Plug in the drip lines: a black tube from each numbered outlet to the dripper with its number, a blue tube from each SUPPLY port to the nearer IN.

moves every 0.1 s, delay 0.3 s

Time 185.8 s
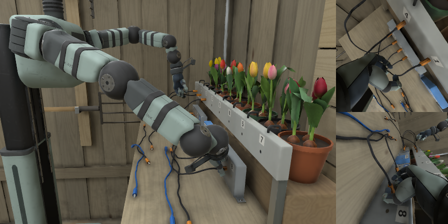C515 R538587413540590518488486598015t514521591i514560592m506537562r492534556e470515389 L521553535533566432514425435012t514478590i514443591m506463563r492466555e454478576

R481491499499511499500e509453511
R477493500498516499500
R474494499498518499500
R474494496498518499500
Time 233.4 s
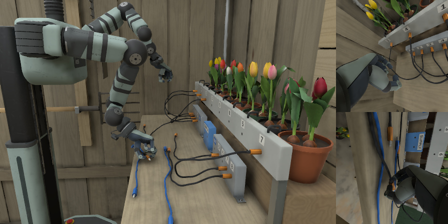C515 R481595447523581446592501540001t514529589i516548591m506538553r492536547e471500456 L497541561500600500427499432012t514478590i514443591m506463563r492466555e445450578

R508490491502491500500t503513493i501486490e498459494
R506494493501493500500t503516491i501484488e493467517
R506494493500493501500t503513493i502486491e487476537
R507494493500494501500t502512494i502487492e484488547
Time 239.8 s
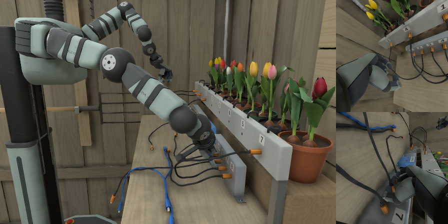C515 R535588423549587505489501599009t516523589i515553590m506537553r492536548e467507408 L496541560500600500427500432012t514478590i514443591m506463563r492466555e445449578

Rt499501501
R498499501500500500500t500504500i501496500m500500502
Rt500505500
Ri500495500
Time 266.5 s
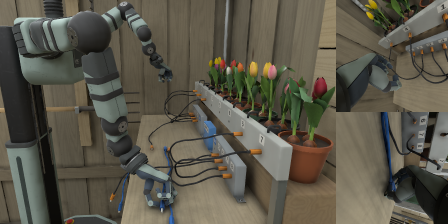C515 R495599384511583445599495512003t513529590i515554591m505536562r492534555e457489388 L496541560500600500427500432012t514478590i514443591m506463563r492466555e445449578

Rt501502500
Rt501499500i500498500
Rt502504498i501494498m500500498r500500498
Rt502508496i502490496m500500497
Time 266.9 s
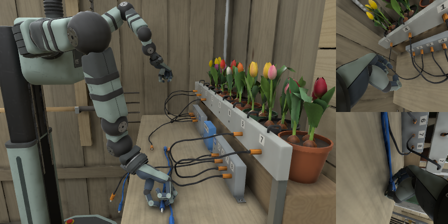C515 R495599384511583445599495512002t514530590i515554591m505536562r492534555e457489388 L496541560500600500427499432012t514478590i514443591m506463563r492466555e445450578

Rt502510495i502490495r500500497
R499500500i502490495m500500497
Rr500500498
Rt502512494i502488494m500500497r500500498
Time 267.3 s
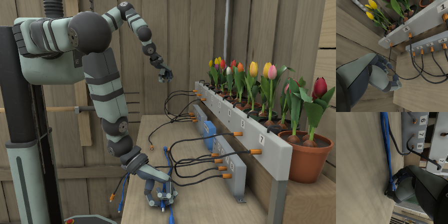C515 R495599384511583445599495512001t514531590i515552591m505536560r492534554e457489388 L497541560499600500427499432012t514478590i514443591m506463563r492466555e445450578

R498495499t503520487i504481488r500500498
R498489496t504524482i505477483m500500497r500500498e494493494
R496483489499501500500t504523483i505478484r500500498
R493479482499501501500t504520487i504481488m500500498r500501498
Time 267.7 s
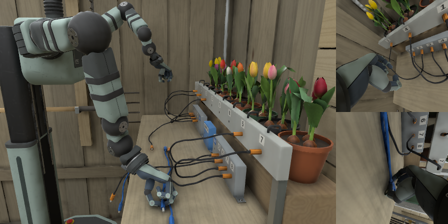C515 R495599384511583445599495512001t514531590i515552591m505536557r492534551e457489388 L496541560500600500427499432012t514478590i514443591m506463563r492466555e445449578

R493474476499502501500t503514492i503485492m500500498r500501498
R495471474499502502500t503511494i502489494m500501498r500501498
R498467473498502502500t502511494
R500464474498502502500m500501499r500501499e479469491
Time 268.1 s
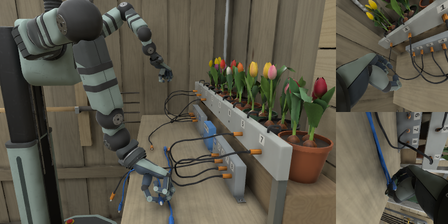C515 R493591378509582444599496511000t514532589i515551591m505536554r492535548e453483385 L497541560500600500427499432012t514478590i514443591m506463563r492466555e445450578

R501461478498501501500e480469494
R502460482498497500500e482469499
R501460488498491499500e482469502
R501459492498485497500
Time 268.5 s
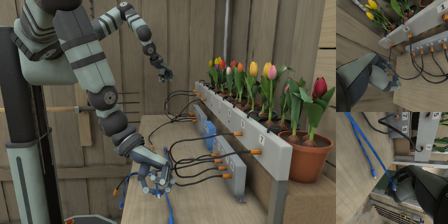C515 R493577366506581442600499508000t514532590i516551591m505537552r492536547e445471381 L497541560499600500427499432012t514478590i514443591m506463563r492466555e445450578

R502457496497482495500
R502456499497481495500
R502457501498481495500t502512493i501487493m500500501
R502459501499482495500t503515491i502485491e492479512
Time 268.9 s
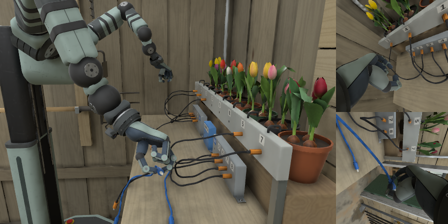C515 R495560361517580442597496524000t514532590i516551591m505538552r492536546e436457381 L497541560499600500427499432012t514478590i514443591m506463563r492466555e445449578

R503460502499482495500t504517489i503483489e502481518
R504460505499482495500t504520486i503481486e506484519
R506461508499482495500t504522484i505479484e508488518
R506463511498481496500t505524482i506477482e509491516
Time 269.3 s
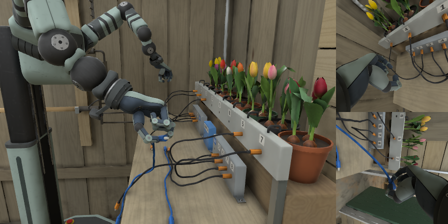C515 R497542361538576448586491549000t514532590i516551591m505538553r492536546e429446384 L496541560500600500427500432012t514478590i514443591m506463563r492466555e445449578

R506465513497481496500e505492512
R507466514495482496500e503492511
R508467517495482496500t505523483e501493510
R509468519495482496500
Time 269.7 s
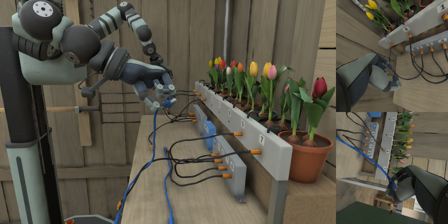C515 R500526366556572459569488572000t514532589i515551591m505538553r492536546e432440392 L497541560499600500427499432012t514478590i514443591m506463563r492466555e445450578

R510469521495482496500
R510470523495482496500
R510473525496482495500
R509476526497482495500
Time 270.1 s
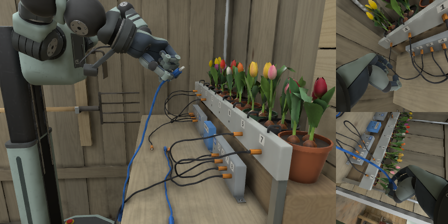C515 R505512373569566471546490588000t514533589i515551591m505538553r492536546e432437396 L497541560499600500427499432012t514478590i514443591m506463563r492466555e445450578

R507479527497482494500e495500495
R506481530497483494500e494499496
R506483539498488497500e500492511
R506485548498493501500e505486527
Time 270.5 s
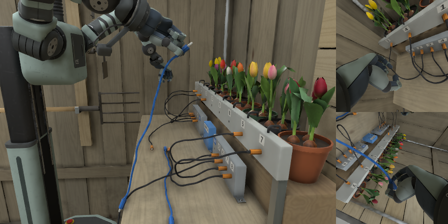C515 R510501384579560487520494598000t514533589i515551591m505538553r492536546e431435398 L497541560499600500427499432012t514478590i514443591m506463563r492466555e445450578

R505490554499496502500
R502495557499497503500
R501499556499497502500t505522484i505479484
R500501554499496502500t504518488i504482488m500501499r500501499
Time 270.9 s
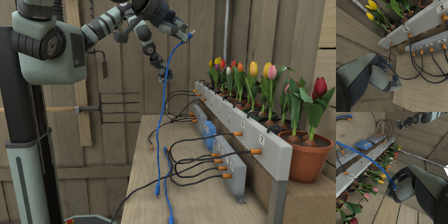C515 R513494402582557498505496600000t514533589i515551591m505538553r492536546e430432403 L496541560500600500427500432012t514478590i514443591m506463563r492466555e445449578

R499501553499496502500t503514491i503485491m500501498e508493540
R499501553499497502500t502510494i502489494
R500502552499497502500
R500501547499497502500m500500501r500500501
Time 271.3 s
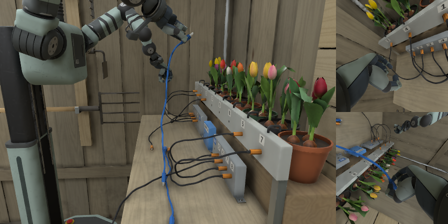C515 R514494426580560502500498600000t514532589i515551591m505538552r492537546e432426418 L497541560499600500427499432012t514478590i514443591m506463563r492466555e445450578

R499500534499498502500
R499500521
R499500509500499500500
R499499503
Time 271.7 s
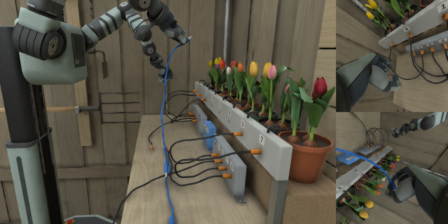C515 R515495448578563504495500600001t514531589i515551591m505538552r492537546e433424436 L497541561499600500427499432012t514478590i514443591m506463563r492466555e445449578

hold
hold
hold
hold
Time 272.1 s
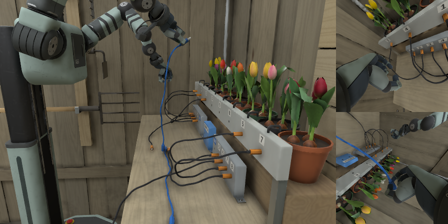C515 R515495451578563504495500600001t514531589i515551591m505539552r492537547e433424438 L496541560500600500427499432012t514478590i514443591m506463563r492466555e445449578

hold
R499500498
hold
hold
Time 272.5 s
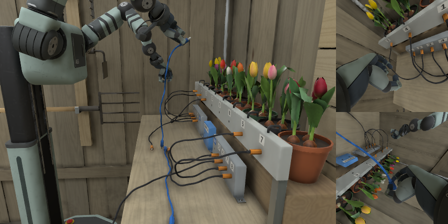C515 R515495451578563504495500600001t514531589i515551591m505539552r492537547e433424438 L497541560500600500427499432012t514478590i514443591m506463563r492466555e445449578

hold
hold
hold
hold
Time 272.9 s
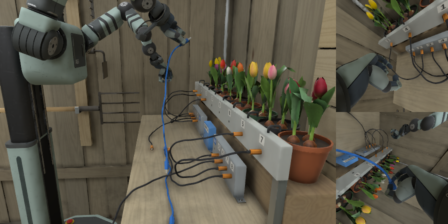C515 R515495451578563504494500600001t514531589i515551591m505539552r492537547e433424438 L497541560499600500427499432012t514478590i514443591m506463563r492466555e445449578

hold
hold
hold
hold
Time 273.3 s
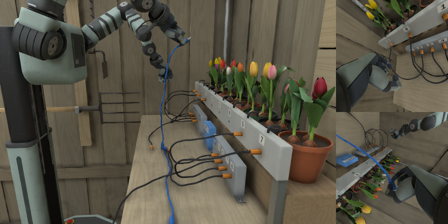C515 R515495451578563504495500600001t514531589i515551591m505539552r492537547e433424438 L497541560500600500427499432012t514478590i514443591m506463563r492466555e445449578

hold
hold
hold
hold
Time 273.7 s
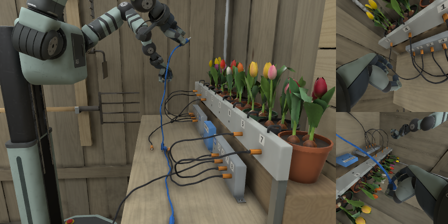C515 R515495451578563504495500600001t514531589i515551591m505539552r492537547e433424438 L497541560500600500427499432012t514478590i514443591m506463563r492466555e445449578

hold
hold
hold
hold
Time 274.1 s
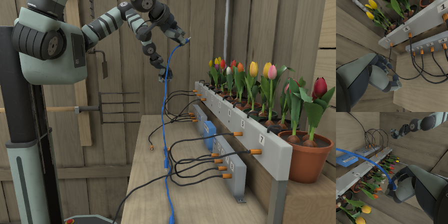C515 R515495451578563504495500600001t514531589i515551591m505539552r492537547e433424438 L497541560499600500427499432012t514478590i514443591m506463563r492466555e445449578

hold
hold
hold
hold
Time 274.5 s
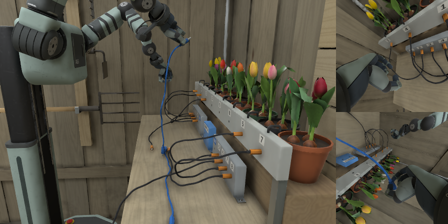C515 R515495451578563504495500600001t514531589i515551591m505539552r492537547e433424438 L497541560499600500427499432012t514478590i514443591m506463563r492466555e445449578

hold
hold
hold
hold
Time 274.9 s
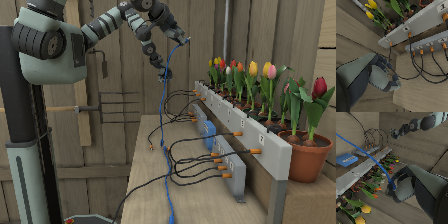C515 R515495451578563504495500600001t514531589i515551591m505539552r492537547e433424438 L497541560500600500427499432012t514478590i514443591m506463563r492466555e445449578

hold
hold
hold
hold
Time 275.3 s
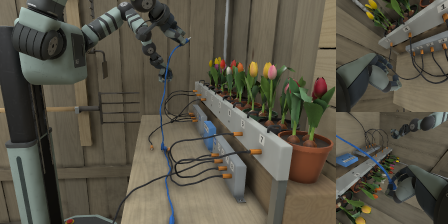C515 R515495451578563504495500600001t514531589i515551591m505539552r492537547e433424438 L497541560500600500427499432012t514478590i514443591m506463563r492466555e445449578

hold
hold
hold
hold
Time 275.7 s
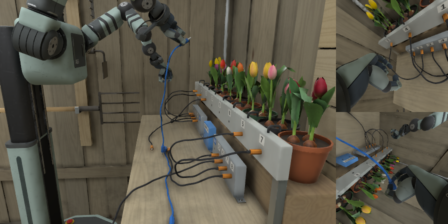C515 R515495451578563504495500600001t514531589i515551591m505539552r492537547e433424438 L497541560500600500427499432012t514478590i514443591m506463563r492466555e445449578

hold
hold
hold
hold
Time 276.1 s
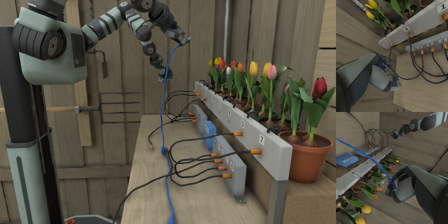C515 R515495451578563504495500600001t514531589i515551591m505539552r492537547e433424438 L497541560499600500427499432012t514478590i514443591m506463563r492466555e445449578

hold
hold
hold
hold
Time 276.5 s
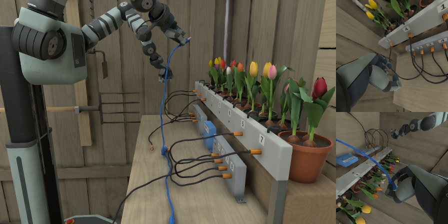C515 R515495451578563504495500600001t514531589i515551591m505539552r492537547e433424438 L497541560500600500427499432012t514478590i514443591m506463563r492466555e445449578

hold
hold
hold
hold
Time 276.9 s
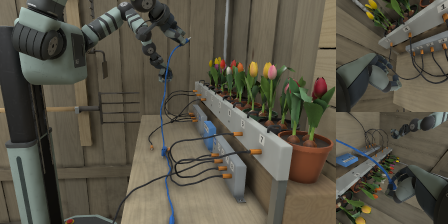C515 R515495451578563504495500600001t514531589i515551591m505539552r492537547e433424438 L497541560500600500427499432012t514478590i514443591m506463563r492466555e445449578

hold
hold
hold
hold
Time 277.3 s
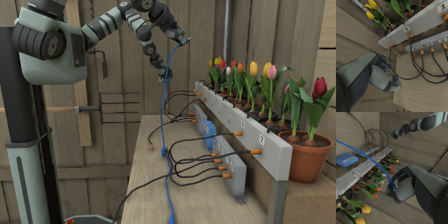C515 R515495451578563504495500600001t514531589i515551591m505539552r492537547e433424438 L497541560500600500427499432012t514478590i514443591m506463563r492466555e445449578

hold
hold
hold
hold
